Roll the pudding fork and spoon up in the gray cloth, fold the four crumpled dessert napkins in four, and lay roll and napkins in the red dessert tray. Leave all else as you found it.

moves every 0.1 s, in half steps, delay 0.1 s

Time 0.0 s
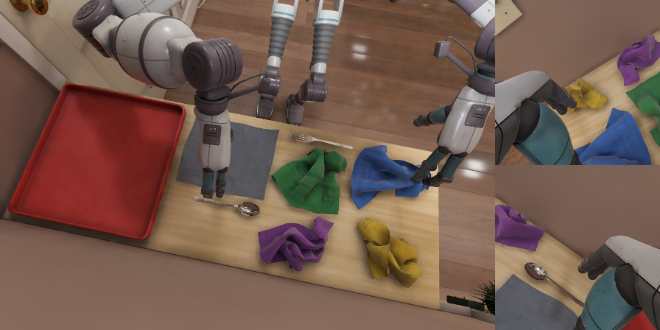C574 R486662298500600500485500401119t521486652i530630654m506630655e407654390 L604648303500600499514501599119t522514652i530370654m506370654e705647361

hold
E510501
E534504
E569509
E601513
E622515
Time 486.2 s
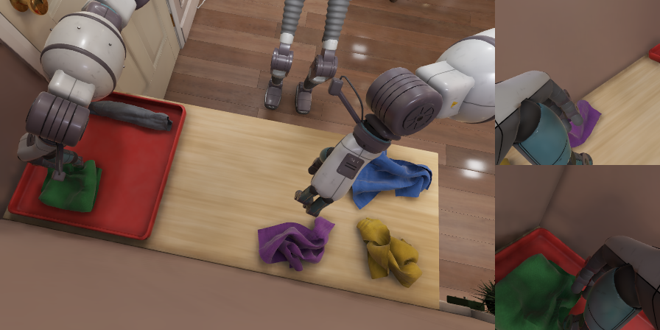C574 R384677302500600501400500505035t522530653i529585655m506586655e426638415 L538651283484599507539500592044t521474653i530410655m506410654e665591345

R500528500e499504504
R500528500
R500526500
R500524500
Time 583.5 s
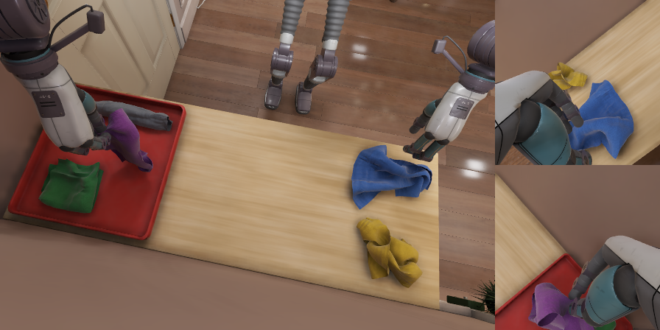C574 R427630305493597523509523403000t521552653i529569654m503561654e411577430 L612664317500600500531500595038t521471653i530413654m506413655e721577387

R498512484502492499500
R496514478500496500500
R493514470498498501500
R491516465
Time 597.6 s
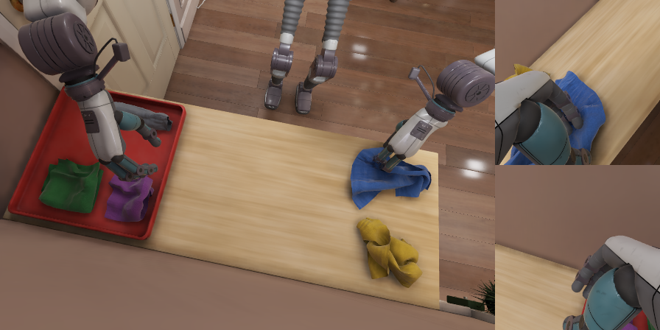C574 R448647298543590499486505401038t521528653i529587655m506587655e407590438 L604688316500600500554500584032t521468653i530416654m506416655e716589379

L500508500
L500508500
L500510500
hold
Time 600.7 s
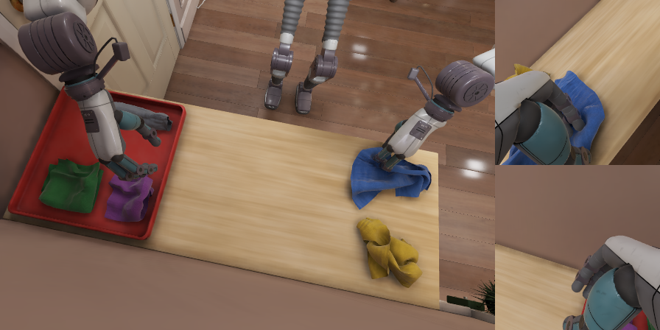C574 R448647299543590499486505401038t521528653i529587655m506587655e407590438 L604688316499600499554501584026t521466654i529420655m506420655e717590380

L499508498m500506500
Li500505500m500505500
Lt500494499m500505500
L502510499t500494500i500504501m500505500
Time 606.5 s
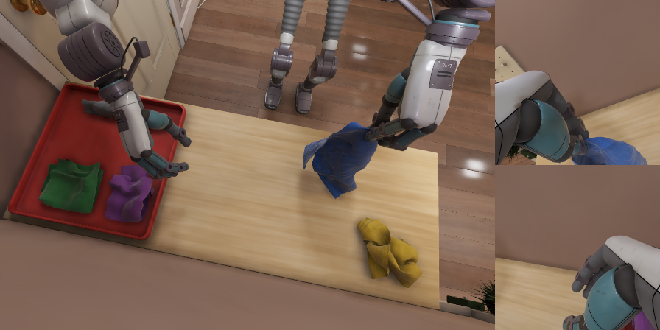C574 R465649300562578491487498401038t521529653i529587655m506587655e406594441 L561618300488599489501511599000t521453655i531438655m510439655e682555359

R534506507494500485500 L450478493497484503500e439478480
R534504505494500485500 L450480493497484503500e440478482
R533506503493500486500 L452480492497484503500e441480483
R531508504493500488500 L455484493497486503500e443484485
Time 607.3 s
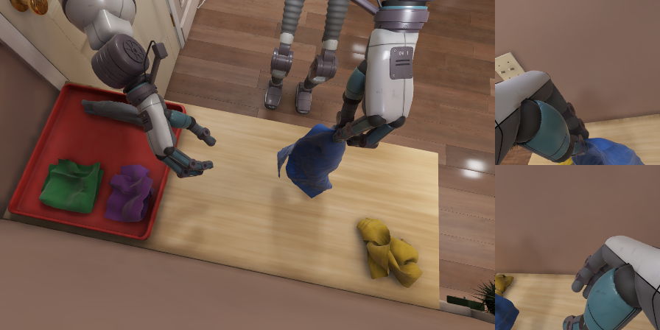C574 R479651301575565485486493401038t521529653i529587655m506587655e405600442 L543610296486598483480514597000t521453655i531438655m510439655e659548352

R516504503498500494500 L478492497499492503500
R509502501499500496500
hold
R500500500
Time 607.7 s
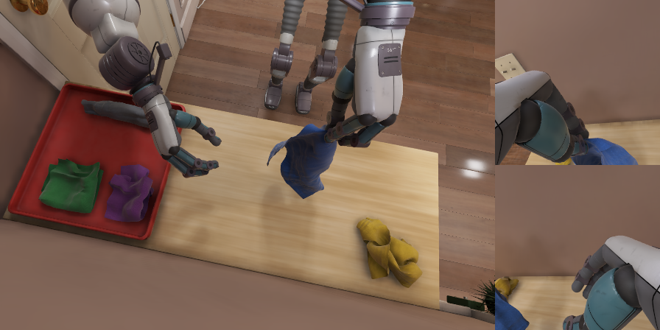C574 R481651301577562484486491401038t521529653i529587655m506587655e405601442 L539609296486597482476514596000t521453655i531438655m510439655e654547351

hold
hold
hold
hold
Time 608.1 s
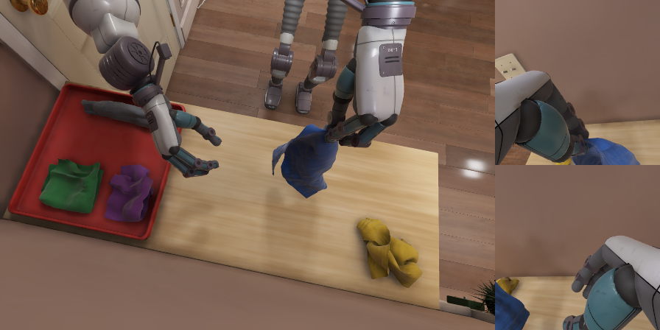C574 R481651301577562484486491401038t521529653i529587655m506587655e405602442 L540609296486597482476514596000t521453655i531438655m510439655e654547351

hold
hold
hold
hold
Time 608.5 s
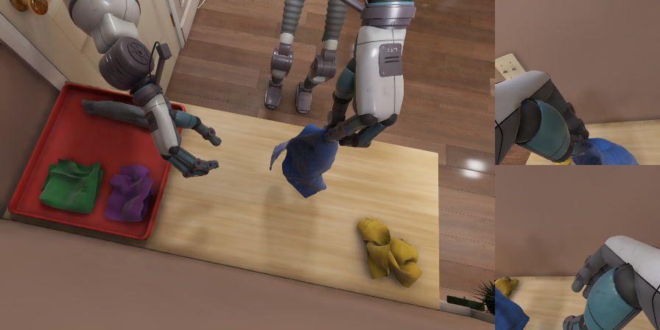C574 R481651301577562484486491401038t521529653i529587655m506587655e405602442 L540609296486597482476514596000t521453655i531438655m510439655e654547351

hold
hold
hold
hold
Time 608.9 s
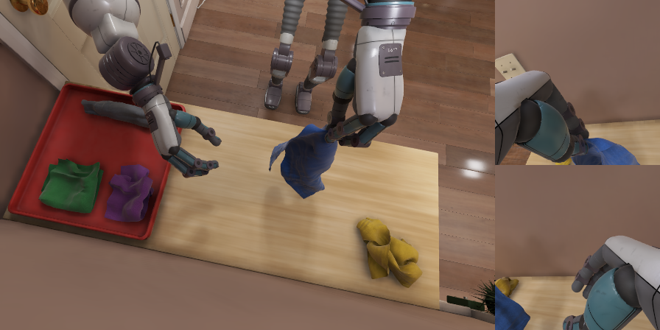C574 R481651301577562484486491401038t521529653i529587655m506587655e405602442 L540609296486597482476514596000t521453655i531438655m510439655e654547351

hold
hold
hold
hold
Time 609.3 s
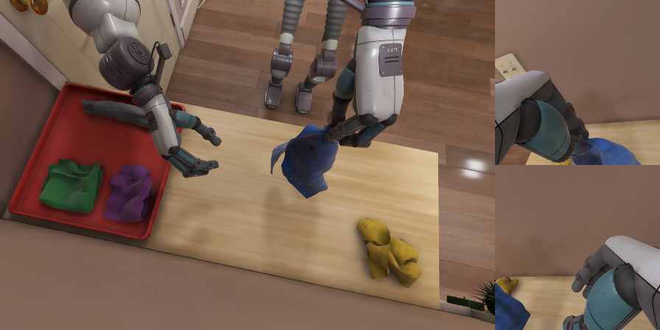C574 R481651301577562484486491401038t521529653i529587655m506587655e405602442 L540609296486597482476514596000t521453655i531438655m510439655e654547351

hold
hold
hold
hold
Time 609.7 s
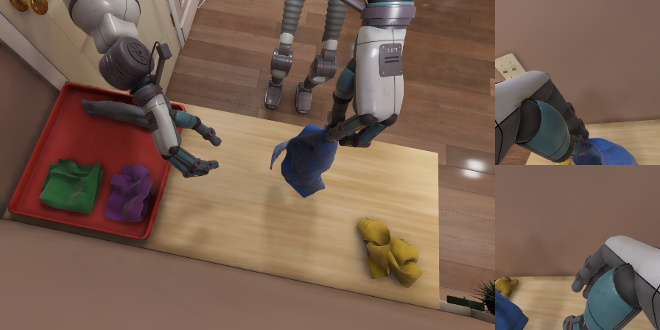C574 R481651301577562484486491401038t521529653i529587655m506587655e405602442 L540609296486597482476514596000t521453655i531438655m510439655e654547351

hold
hold
hold
hold
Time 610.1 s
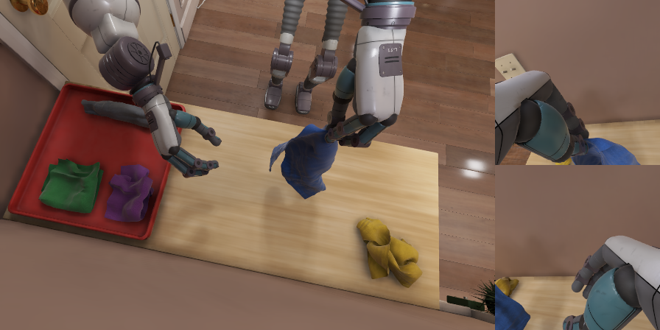C574 R481651301577562484486491401038t521529653i529587655m506587655e405602442 L540609296486597482476514596000t521453655i531438655m510439655e654547351

hold
hold
hold
hold
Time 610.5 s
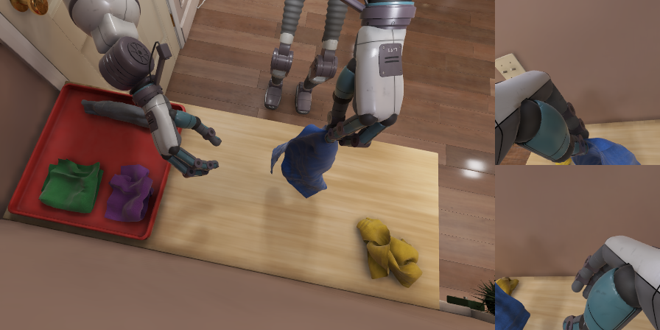C574 R481651301577562484486491401038t521529653i529587655m506587655e405602442 L540609296486597482476514596000t521453655i531438655m510439655e654547351

hold
hold
hold
hold
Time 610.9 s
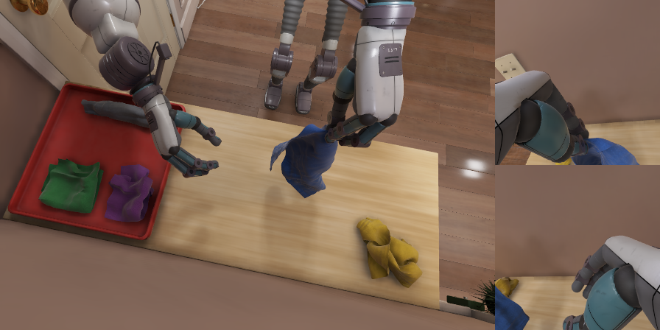C574 R481651301577562484486491401038t521529653i529587655m506587655e405602442 L540609296486597482476514596000t521453655i531438655m510439655e654547351

hold
hold
hold
R503500501 L499498496500506500500
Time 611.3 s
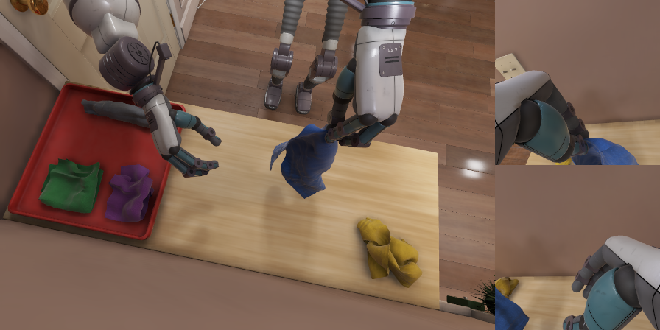C574 R481651301577562484486491401038t521529653i529587655m506587655e405602442 L540609296486597482476514596000t521453655i531438655m510439655e654547351

R506500500 L496498495502512499500
R509500501499500498500 L497498492502516499500
R511502500 L497498491502518499500
R511502502499500498500 L496498489500522500500e523506504
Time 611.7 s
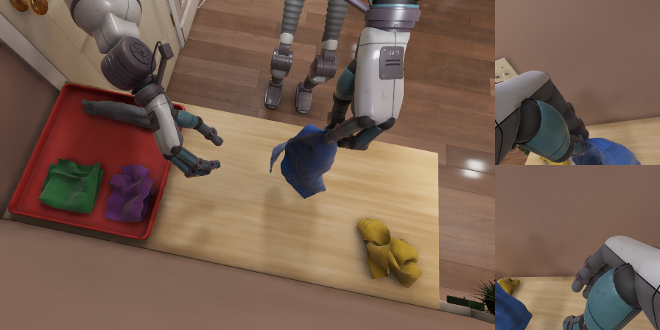C574 R483651302577561483486491401038t521529653i529587655m506587655e406602442 L539609295485598484486513598000t521453655i531438655m510439655e656549351

R513500502 L494498489500526500500e523506504
R514500503499500498500 L496498489503528501500
R516500503 L493496488503528501500
R516502503499500498500 L494498485503530501500
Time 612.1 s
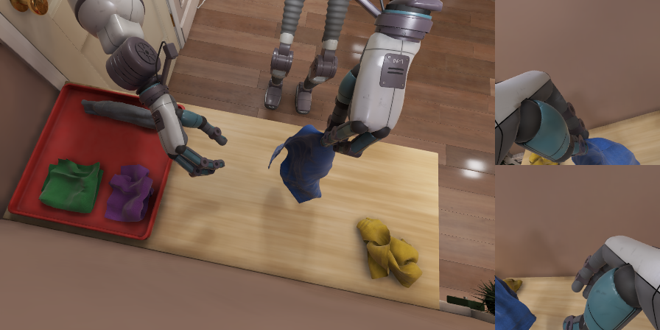C574 R485651302578560483486491401038t521529653i529587655m506587655e406602442 L538608293483598488502513599000t521453655i531438655m510439655e659550352

R518502502 L494496485503532501500
R518502502501500496500e502496493 L494496485503532501500e522514503
R518500502 L492496484501532502500
R516502503 L492496484501534502500
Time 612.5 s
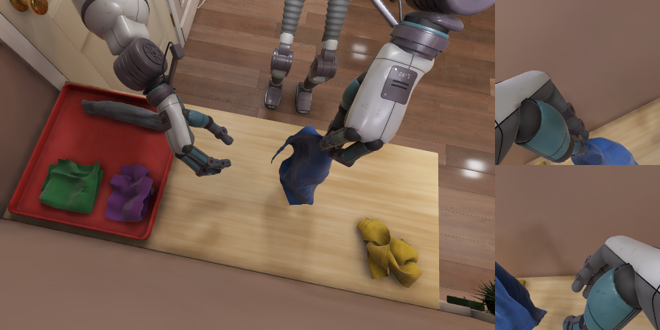C574 R489652302579559483486491401038t521529653i529587655m506587655e406602441 L536607290482598493523511597000t521453655i530438655m510438655e664554352

R518502502499498498500 L493496486503534501500
R518502502 L493496486502532499500
R518502502499500498500 L493496486502532499500
R516500503499500498500 L493498486503532501500e500518494
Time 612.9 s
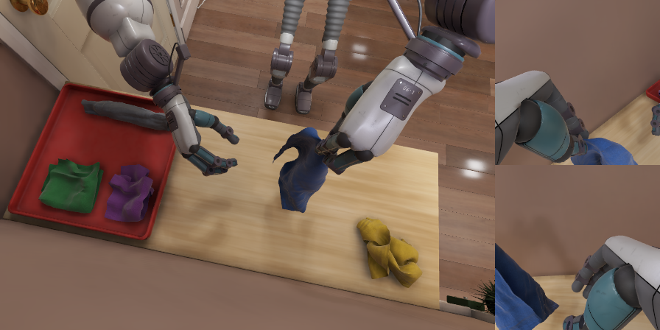C574 R492652303580558484486491401038t521529653i529587655m506587655e406602440 L535607287481598498545511589000t520453654i530438655m510438655e666558351

R516502503 L493496486503530501500
R513500502499500498500 L493496488503528501500
R513500502499500498500 L494498489503526501500
R511502502 L494498489503524501500
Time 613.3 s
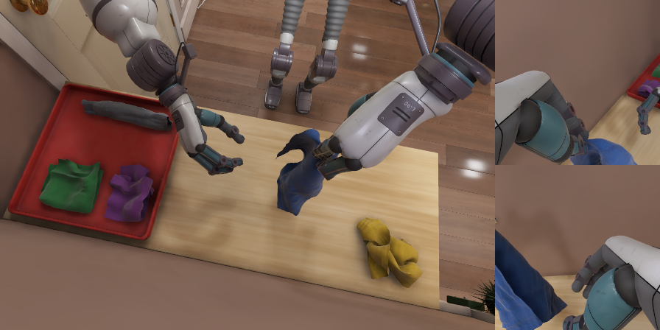C574 R495652303580557483486491401038t521529653i529587655m506587655e406601439 L533606285481598504562509578000t520453654i530438655m510438655e665562349

R511500502499500498500 L494498489502522499500
R509502501 L495498491500518500500
R507502502501500497500 L496498495500514500500
hold
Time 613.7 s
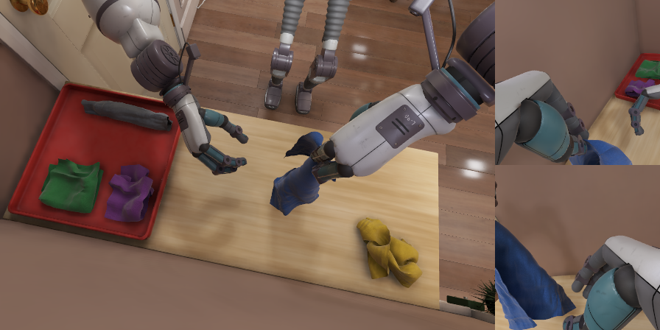C574 R497652304581556483486491401038t521529653i529587655m506587655e407601438 L532606283482598507573509568000t520452654i530439655m510438655e663566348

R503500501 L499498498
hold
hold
L500500500500502500500
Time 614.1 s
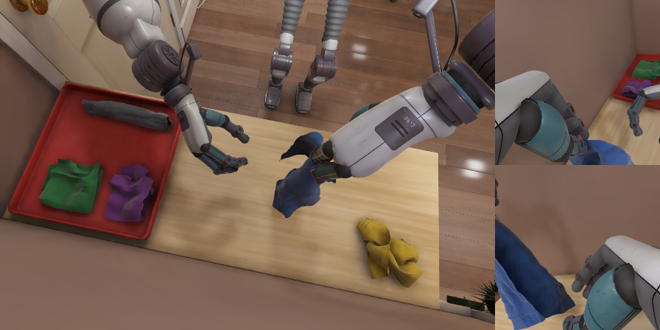C574 R498652304581556483486491401038t521529653i529587655m506587655e407601438 L532605283482598507574509567000t520452654i530439655m510438655e663567347

hold
hold
hold
hold
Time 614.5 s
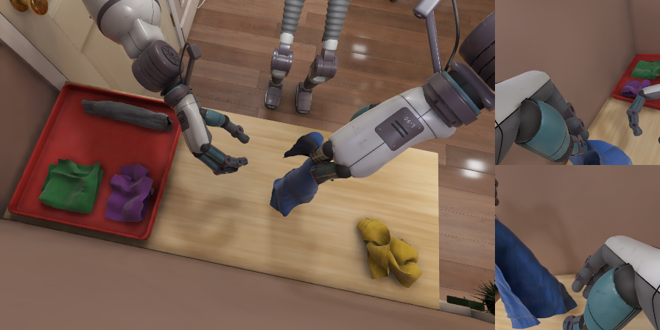C574 R498652304581556483486491401038t521529653i529587655m506587655e407601438 L532605283482598507575509566000t520452654i530439655m510437655e663568347

hold
hold
hold
hold
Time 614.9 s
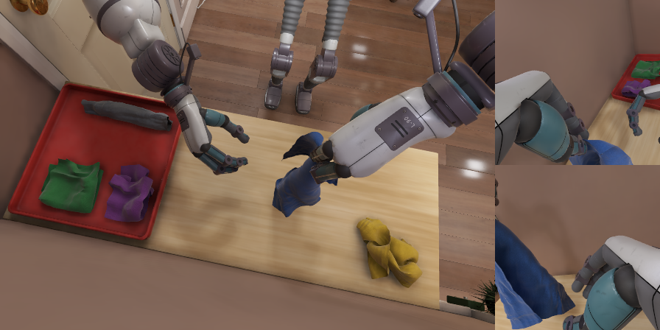C574 R498652304581556483486491401038t521529653i529587655m506587655e407601438 L532605283482598507575509566000t520452654i530439655m510437655e663568347

hold
hold
hold
hold
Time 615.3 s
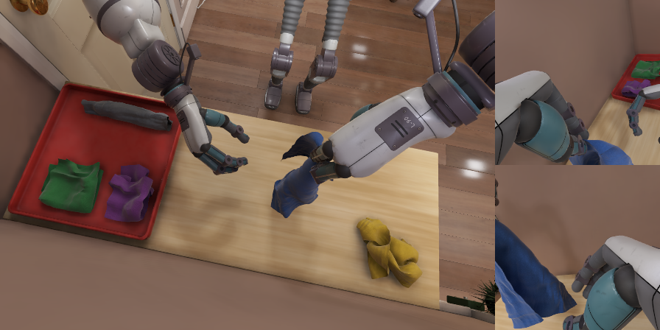C574 R498652304581556483486491401038t521529653i529587655m506587655e407601438 L532605283482598507575509566000t520452654i530439655m510437655e663568347

hold
hold
hold
hold
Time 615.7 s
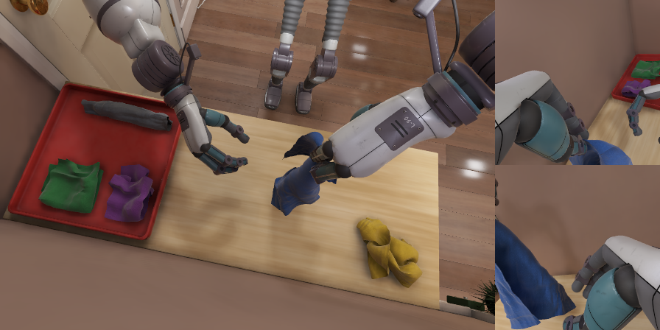C574 R498652304581556483486491401038t521529653i529587655m506587655e407601438 L532605283482598507575509566000t520452654i530439655m510437655e663568347

hold
hold
hold
hold
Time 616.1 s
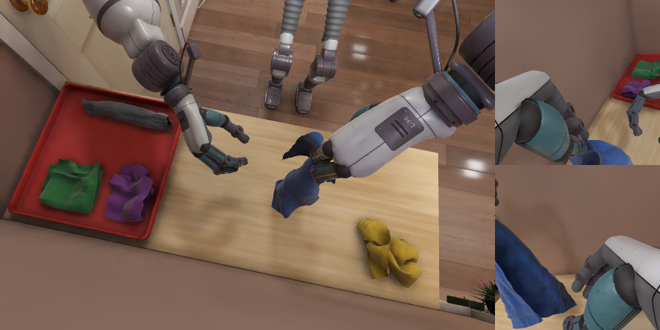C574 R498652304581556483486491401038t521529653i529587655m506587655e407601438 L532605283482598507575509566000t520452654i530439655m510437655e663568347

hold
hold
hold
hold
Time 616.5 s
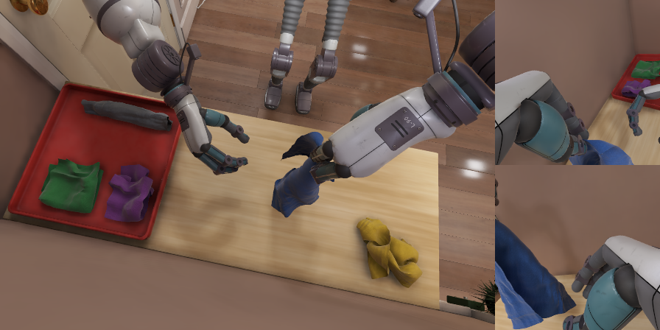C574 R498652304581556483486491401038t521529653i529587655m506587655e407601438 L532605283482598507575509566000t520452654i530439655m510437655e663568347

hold
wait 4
R508502499501498502500
R518504498501496504500
R528506496504494505500
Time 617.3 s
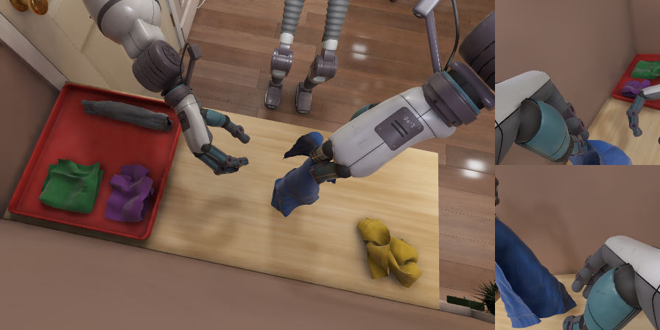C574 R499652304581556484487491401038t521529653i529587655m506587655e407601438 L532605283482598507575509566000t520452654i530439655m510437655e663568347

R532506495504494505500
R534506494507494506500e511480466
R534508494507492506500e512476464
R538506494507492506500e515480460
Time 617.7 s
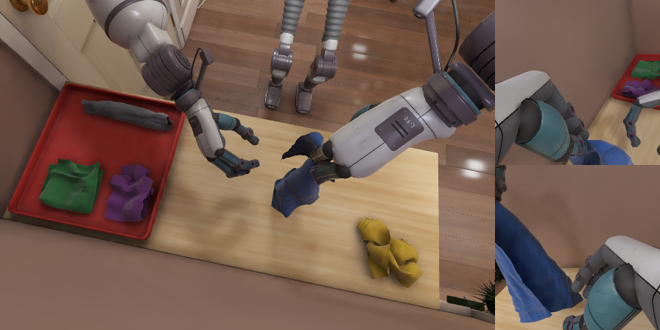C574 R505654303580560490491495401038t521529653i529587655m506587655e409599432 L532606283482598507575508566000t520452654i530439655m510437655e663568347

R538508494507492506500e513484465
R538508494505492507500e515484465 Le501494502
R537510495504494505500
R534504494501494504500
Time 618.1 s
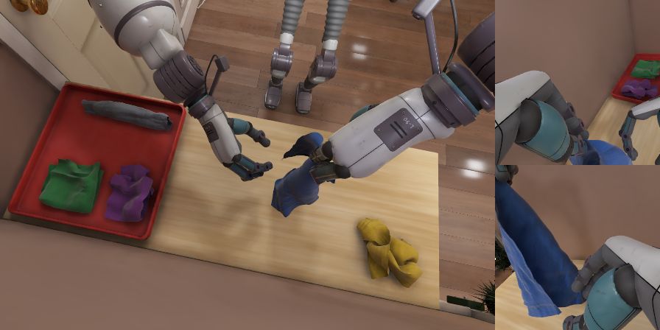C574 R513656302578563497497498400038t521529653i529587655m506587655e411595425 L532606283482598507575508566000t520452654i530439655m510437655e663568347

R533510498503494503500
R531508497
R529506498500496500500
R530508500
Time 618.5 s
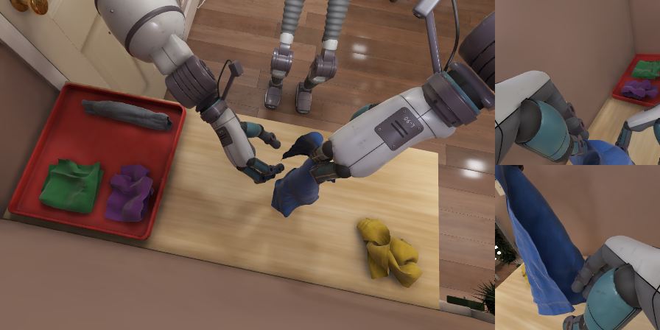C574 R519657302577564500500500400038t521529653i529587655m506587655e414594419 L532606283482598507575509566000t520452654i530439655m510437655e663567347

R529508502500498500500
R529506502500498500500
R525506504
R520506503500498500500
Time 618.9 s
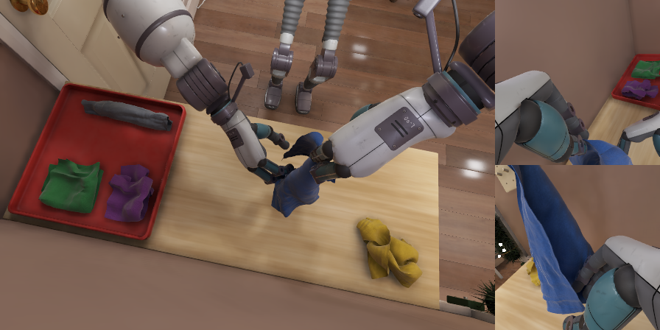C574 R525659302577564501502500400038t521529653i529587655m506587655e416593415 L532605283482598507575509566000t520452654i530439655m510437655e663567347

R515502501
R509502501
hold
hold
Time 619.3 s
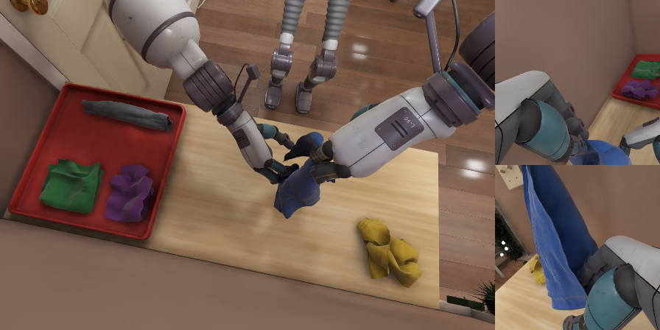C574 R528660302577564502503499400038t521529653i529587655m506587655e417593413 L532605283482598507575509566000t520452654i530439655m510437655e663567347

hold
hold
hold
hold
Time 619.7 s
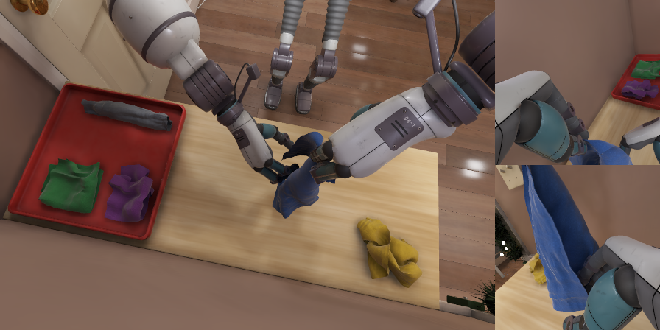C574 R528660302577564502503499400038t521529653i529587655m506587655e417593413 L532605283482598507575509566000t520452654i530439655m510437655e663567347

hold
hold
hold
R500500500501498496500
R499502498500498489500
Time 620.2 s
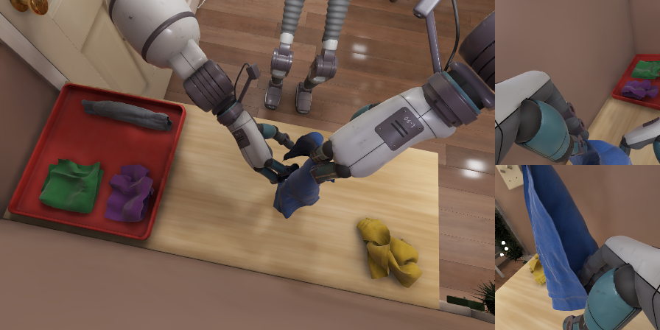C574 R528660302577564502503499400038t521529653i529587655m506587655e417593413 L532605283482598507575509566000t520452654i530439655m510437655e663567347

R497504499501498485500
R497502499501500480500
R497500499502500476500
R500502500501498474500
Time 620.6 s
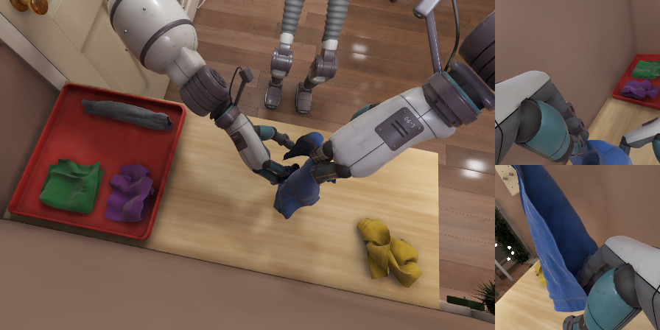C574 R528659302582557503504500400038t521529653i529587655m506587655e416604416 L532606283482598507575509566000t520452654i530439655m510437655e663567347

R497504499501498474500
R497504499501498474500
R499502498502498471500
R502502499502498471500
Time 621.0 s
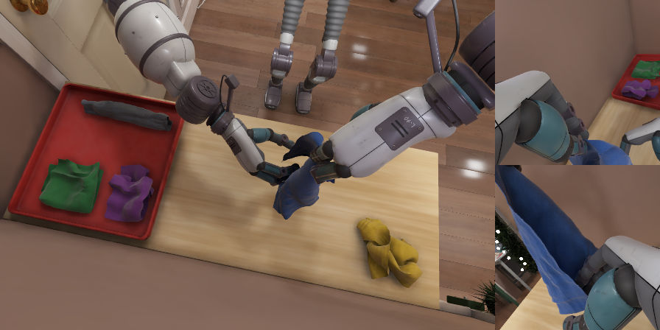C574 R528659302590542505506500400038t521529653i529587655m506587655e417621421 L532605283482598507575509566000t520452654i530439655m510437655e663567347

R502502499501500474500
R499504498501500478500e519572517
R500502500501498480500
R500502500501498485500
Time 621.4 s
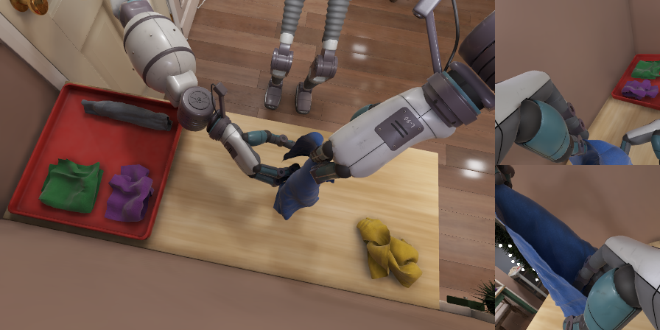C574 R528659302596526506507500400038t521529653i529587655m506587655e420635424 L532605283482598507575509566000t520452654i530439655m510437655e663567347

R499500498501500491500e512532509
hold
hold
hold
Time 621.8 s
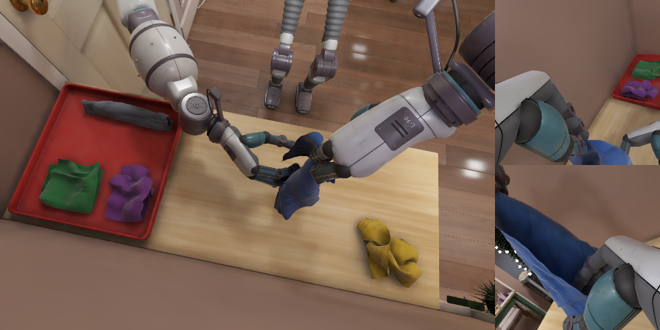C574 R528659302598519507507500400038t521529653i529587655m506587655e422643426 L532605283482598507575509566000t520452654i530439655m510437655e663567347

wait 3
Rt500504500i500496500m500496500
Rt500505500i500494500m500495500
Rt500505500m500495500
Rt500504500i500494500m500495500
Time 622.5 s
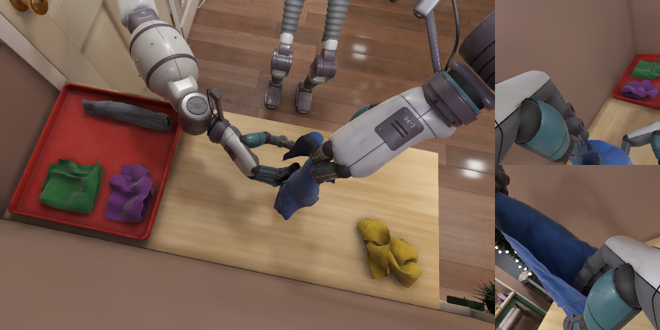C574 R528659302598519507507500400032t521531653i529584655m506584655e422643426 L532605283482598507575509566000t520452654i530439655m510437655e663567347

Rt500504500i500494500m500495500
Rt500504500i500494500m500495500
Rt500504500i500494500m500495500
Rt500504500i500494500m500495500
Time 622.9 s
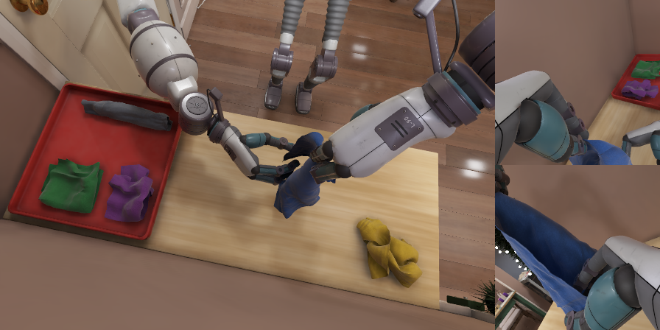C574 R528659302598519507507500400021t522536653i529577655m506578655e422643426 L532605283482598507575509566000t520452654i530439655m510437655e663567347

Rt500504500i500494500m500495500
Rt500504500i500494500m500495500
Rt500505500i500494500m500495500
Rt499505500i500493500m500495500
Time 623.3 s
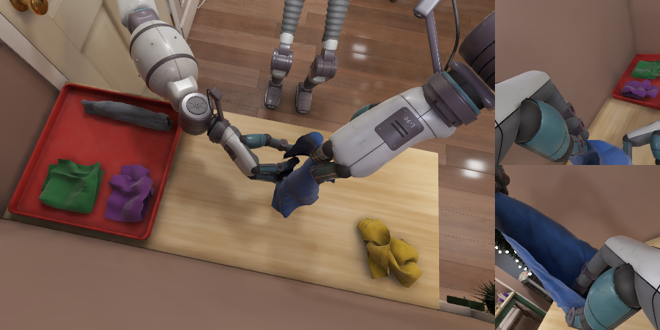C574 R528659302598519507507500400010t522541653i529570655m506572655e422643426 L532605283482598507575509566000t520452654i530439655m510437655e663567347

Rt499505500i500493499m500495500
Rt500505500i500493499m500495500
Rt500505500m500495500
Rt500506500m500494500
